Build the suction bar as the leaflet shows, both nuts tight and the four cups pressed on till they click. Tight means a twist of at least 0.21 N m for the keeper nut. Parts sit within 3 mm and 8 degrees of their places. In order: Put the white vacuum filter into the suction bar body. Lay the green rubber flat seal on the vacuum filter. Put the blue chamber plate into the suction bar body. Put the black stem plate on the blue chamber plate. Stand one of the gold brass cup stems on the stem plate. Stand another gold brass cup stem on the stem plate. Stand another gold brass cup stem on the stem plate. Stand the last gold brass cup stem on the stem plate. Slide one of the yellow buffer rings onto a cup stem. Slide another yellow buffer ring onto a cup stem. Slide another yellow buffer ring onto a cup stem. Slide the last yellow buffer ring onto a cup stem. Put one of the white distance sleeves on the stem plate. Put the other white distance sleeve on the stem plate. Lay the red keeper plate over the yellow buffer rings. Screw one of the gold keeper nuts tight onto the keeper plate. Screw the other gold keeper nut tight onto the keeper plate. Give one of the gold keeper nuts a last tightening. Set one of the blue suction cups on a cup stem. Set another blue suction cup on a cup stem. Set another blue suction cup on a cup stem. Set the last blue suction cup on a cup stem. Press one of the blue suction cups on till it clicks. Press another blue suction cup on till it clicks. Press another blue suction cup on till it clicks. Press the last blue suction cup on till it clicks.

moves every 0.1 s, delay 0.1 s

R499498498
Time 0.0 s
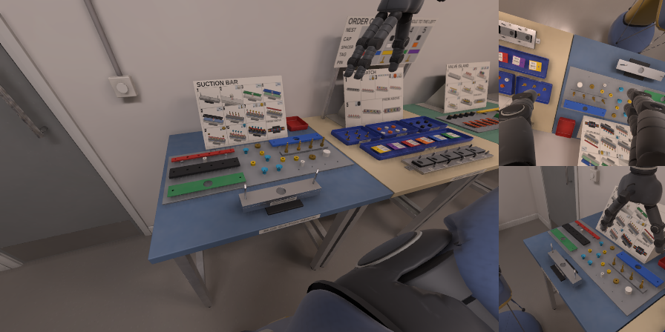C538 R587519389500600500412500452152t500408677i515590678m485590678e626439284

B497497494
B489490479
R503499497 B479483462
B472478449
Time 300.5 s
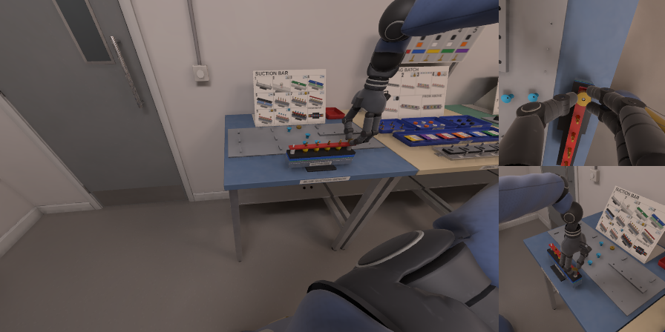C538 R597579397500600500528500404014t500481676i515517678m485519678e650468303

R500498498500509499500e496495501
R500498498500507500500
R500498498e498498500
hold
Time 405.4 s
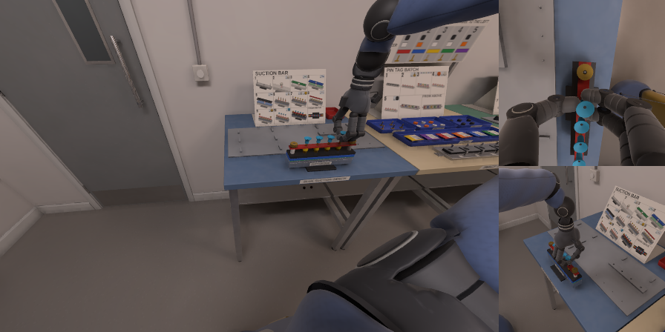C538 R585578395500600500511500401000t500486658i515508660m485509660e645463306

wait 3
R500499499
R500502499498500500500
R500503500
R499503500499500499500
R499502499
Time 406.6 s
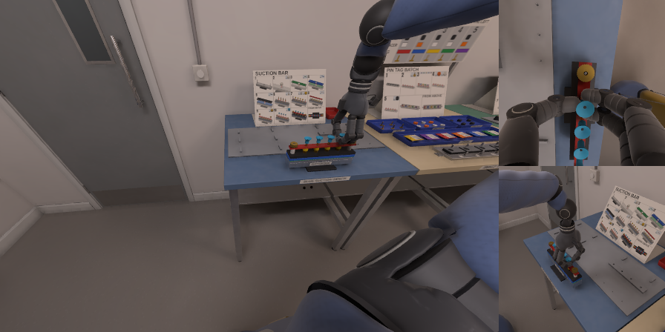C538 R585581396501600498511497401000t500486658i515508660m485509660e644464309

R499501499
R499501499
hold
hold
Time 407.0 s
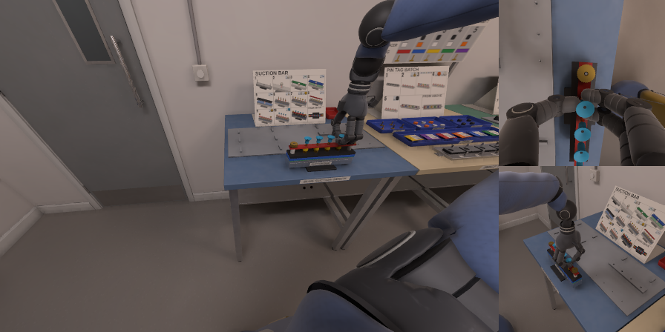C538 R585582396501600497511497401000t500486658i515508660m485509660e644464309

hold
Rt500500499i500501500m500501500
Rt500494500i500508500m500507500
Rt500488501i500513500m500513500
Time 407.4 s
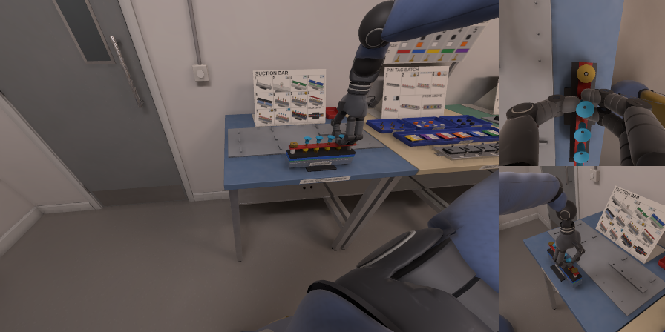C538 R585582396501600498511497401000t500486658i515508660m485509660e644464309

Rt500487502i500513500m500513500
R500497499t500491501i500512500m500512500
Rt500496500m500507500
R499497498
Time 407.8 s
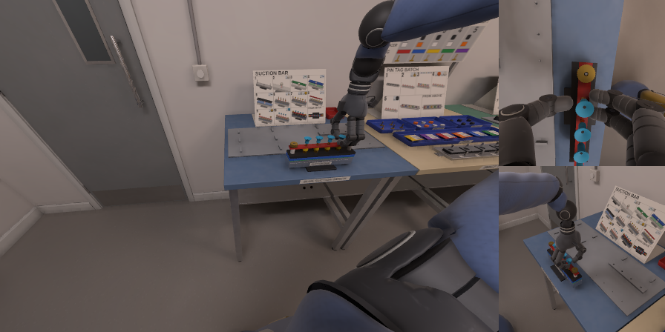C538 R585582396501600498511497401027t500473660i515522660m485523660e644464309

R499497498t500500499
R500493499
R500488499t500507500i500496500m500496500
R499484498t500506500i500495500m500495500
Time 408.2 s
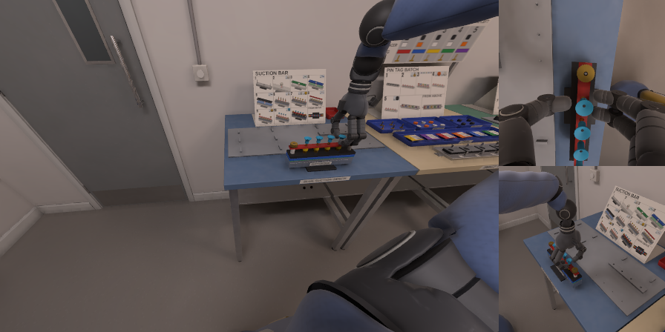C538 R585581396501600498511497401032t500472658i515526660m485527660e644464308

R499482498501500500500i500495500
R499485497502500501500t500502500i500495500m500495500
R499489496502500501500t500502500i500495500m500495500
R500494497t500502500i500495500m500495500
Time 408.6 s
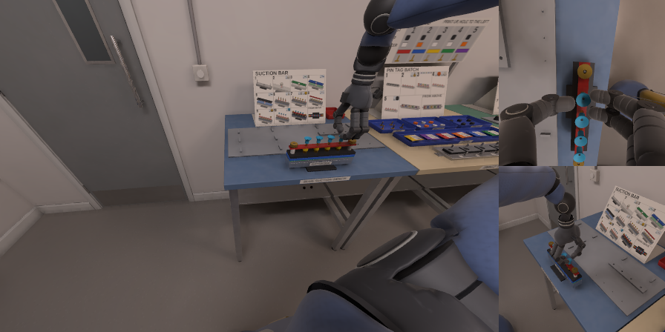C538 R585574395500600499511499401021t500478659i515521660m485521660e644461305

Rt500503500i500495500m500495500
R499498499t500504500i500495500m500495500
Rt500504500i500495500m500495500
Rt500504500i500495500m500495500
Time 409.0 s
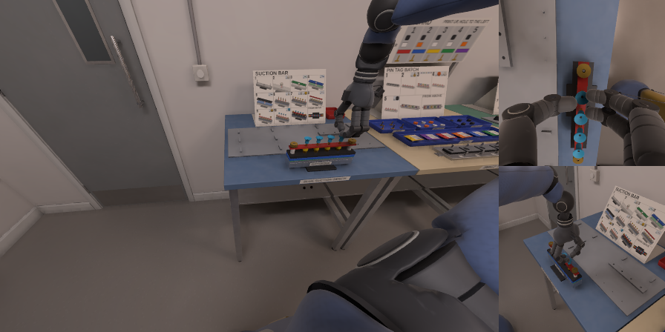C538 R585573395500600500511500401011t500481659i515515660m485515660e644461304

Rt500504500i500495500m500495500
Rt500504500i500495500m500495500
Rt500505500m500496500
Rt500505500
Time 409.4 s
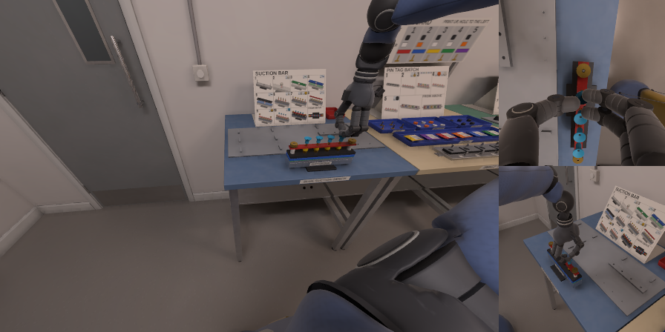C538 R585573395500600500511500401000t500487659i515508660m485509660e644461304

Rt500500499m500499500
Rt500500499i500498500m500499500
Rt500500499m500499500
R499501499
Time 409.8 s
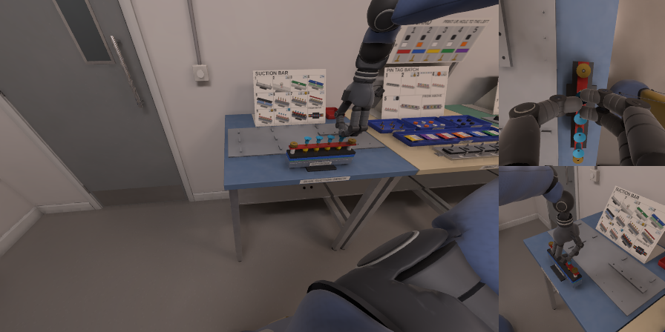C538 R585573395500600500511500401000t500489658i515506660m485507660e644461304

R499505499
R500507499
R500505499m500499500
R499503499
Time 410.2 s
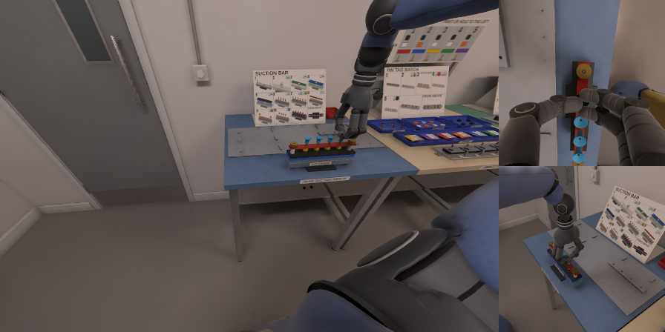C538 R585576395500600500511500401000t500489658i515505660m485506660e645462305

R499503498
R499505499
R500506499
hold
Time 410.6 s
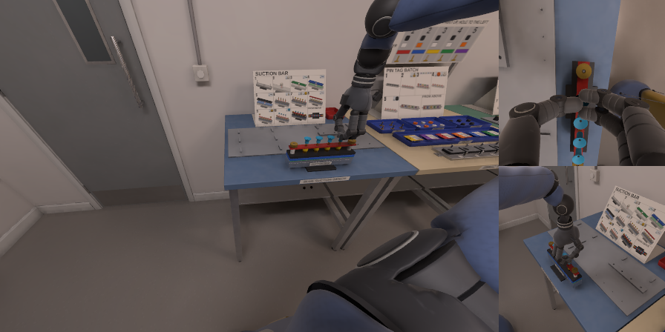C538 R585576395500600500511500401000t500490657i515505659m485505659e645463306

hold
R497497498
R492490498
R483489497
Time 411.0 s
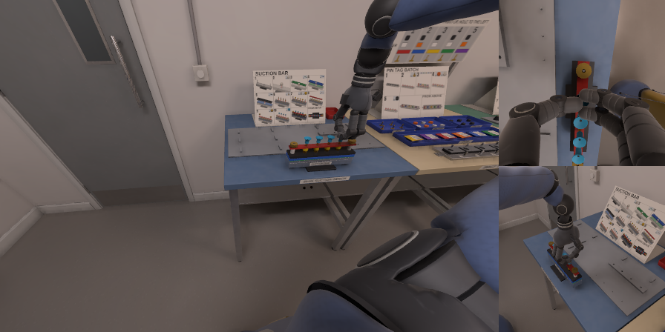C538 R583575395500600500511500401000t500490658i515505660m485506660e644462305

R476492496
R476498496t500501500
R482504497
R491506498
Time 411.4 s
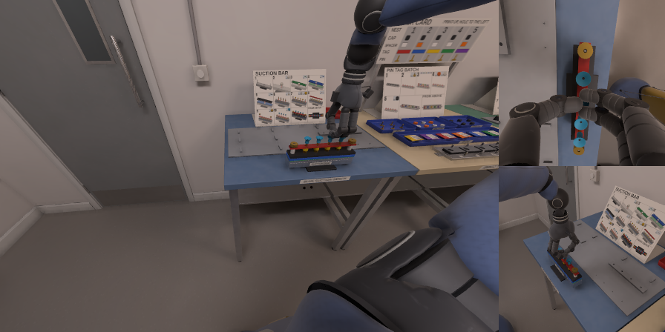C538 R575574394500600500511500401000t500490658i515505660m485506660e642460308

R497504498
R499503498
R500504498
R500505499
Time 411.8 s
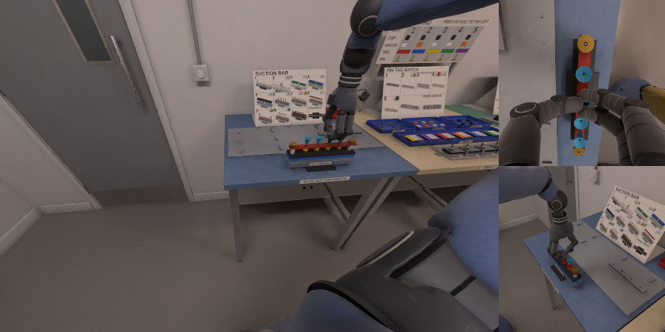C538 R574576394500600500511500401000t500490658i515505659m485505660e641461310

R500506499
hold
hold
hold
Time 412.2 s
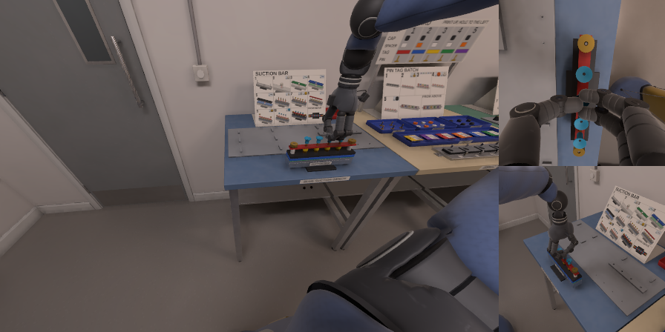C538 R574576394500600500511500401000t500490657i515505659m485505659e642462310

R497497498
R493490498
R483489497
R475491495
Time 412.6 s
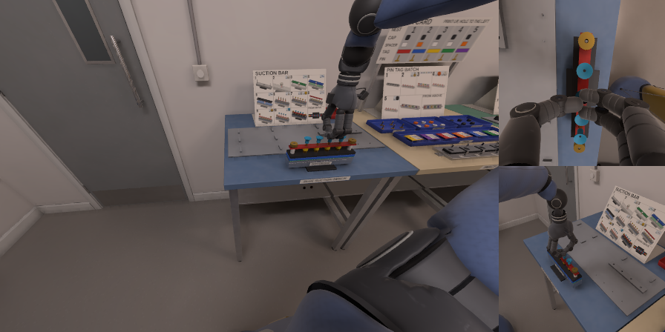C538 R572574394500600500511500401000t500490658i515505660m485505660e641461310

R476499495
R482505496
R491506498
R497504499
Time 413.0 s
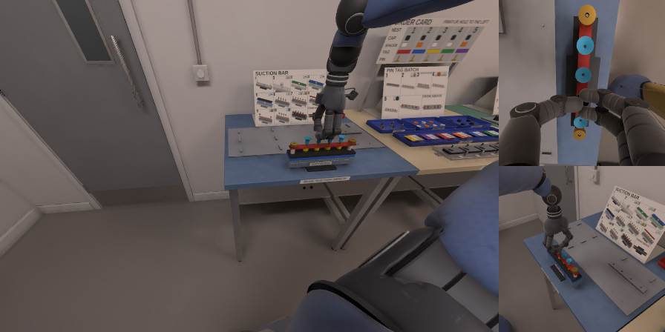C538 R563575392500600500511500401000t500490658i515505660m485506660e637459314

R499503499
R500504498
R500505498
R500506499
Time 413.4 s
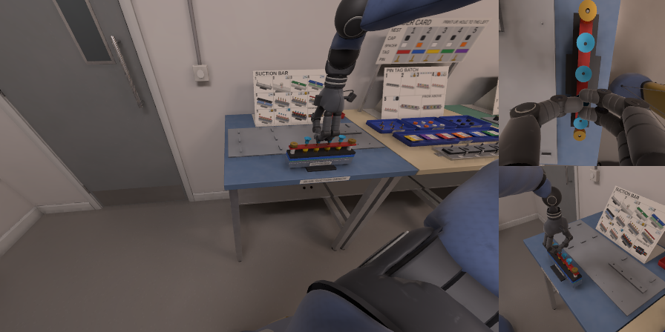C538 R562576392500600500511500401000t500490657i515505659m485505659e637460315

hold
hold
hold
R497497498
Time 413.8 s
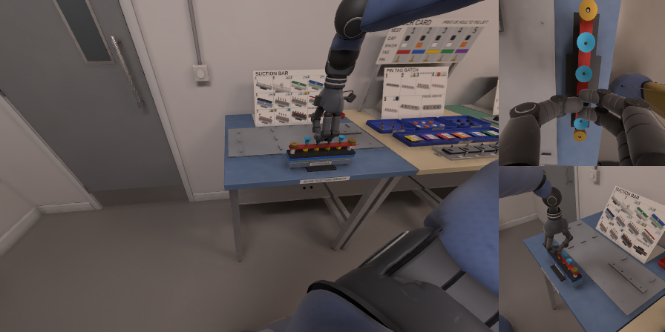C538 R562576393500600500511500401000t500490657i515505659m485505659e637460315

R493490498e495494497
R483489497
R475491495501500500500
R476499496
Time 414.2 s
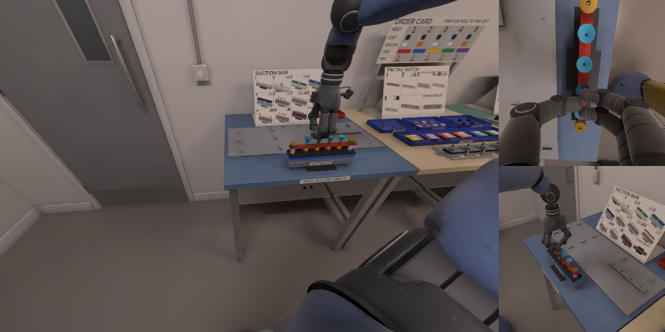C538 R556573391500600500511500401000t500490658i515505660m485505660e633456316

R483504497
R491506498
R497505498
R499503498
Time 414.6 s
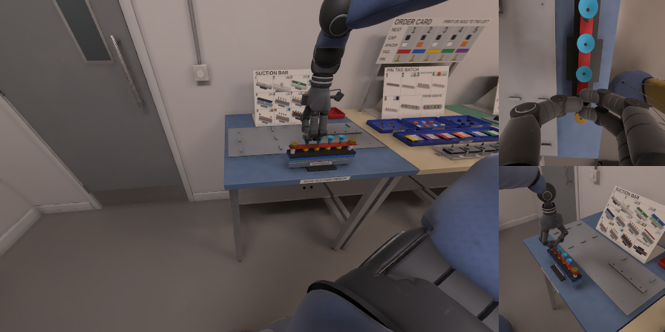C538 R551576391500600500511500401000t500490658i515505660m485505660e631456318

R499503498
R500505499
R500506499
hold
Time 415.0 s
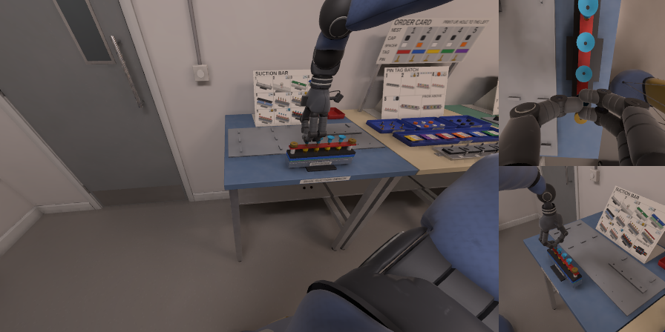C538 R551576391500600501511501401000t500490657i515505659m485505659e631457319

hold
R500496499
R500487499t500500501i500501501m500501501
R499475500t500494501i500507501m500507501e501497494
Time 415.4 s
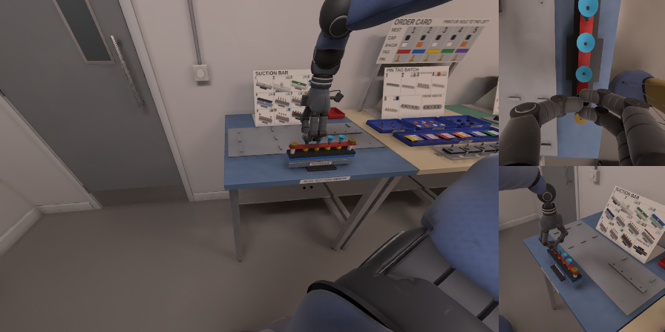C538 R551575391500600500511500401000t500490658i515505660m485505660e631456319

R499466502t500484503i500519501m500519501e504502498
R498462507t500477500i500524500m500524500e499499500
R498462512t500482500i500519500m500519500e489490498
R498466512i500512500m500512500
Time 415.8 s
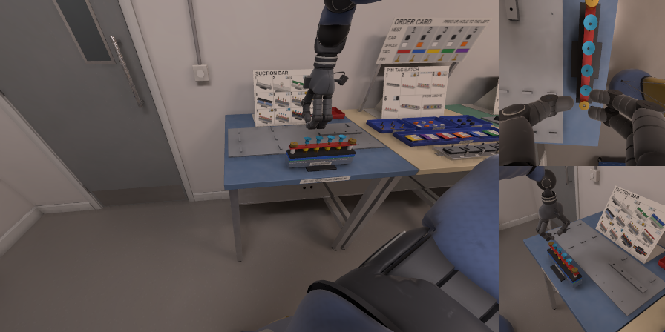C538 R551561394499600501511501401030t500472659i515525660m485525660e631455317

R498472509i500506500
R499480507
R499488504
R500494501
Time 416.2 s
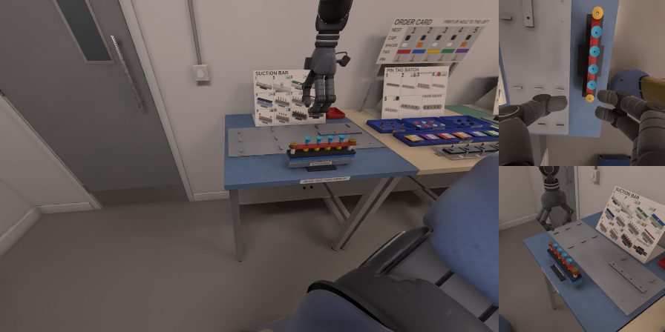C538 R551551398500600500511500401045t500466659i515533660m485533661e626450314

R500497499
hold
hold
hold
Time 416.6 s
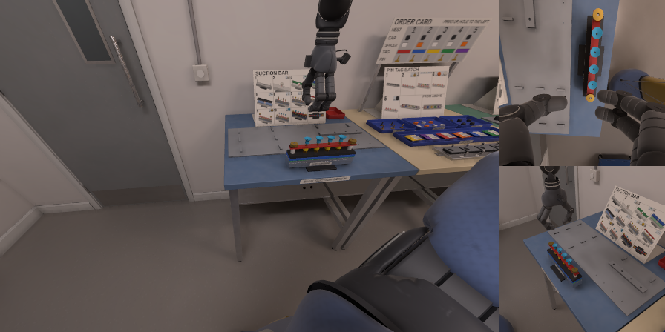C538 R551550398500600500511500401045t500466659i515533660m485533661e625449314

hold
hold
hold
hold
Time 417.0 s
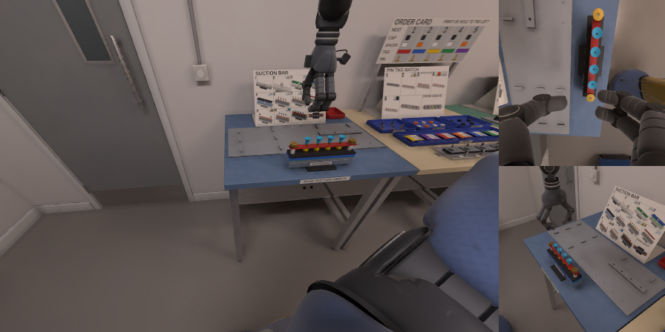C538 R551550398500600500511500401045t500466659i515533660m485533661e625449314

done
